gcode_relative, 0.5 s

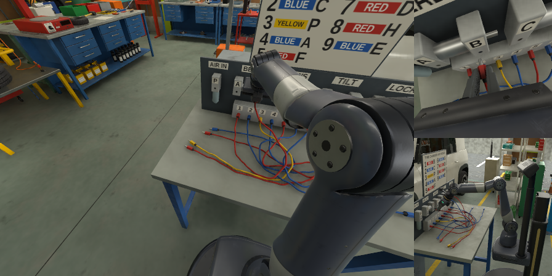R 618 147 172, 57 -2 -82, -3 -100 1, 16. Base. Camera 17 177 531, 66 20 -73, 29 -96 0

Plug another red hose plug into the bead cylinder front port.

G91 G1 X13.8 Y-6.0 Z1.4 A0.0 B0.0 C0.5 S0.0
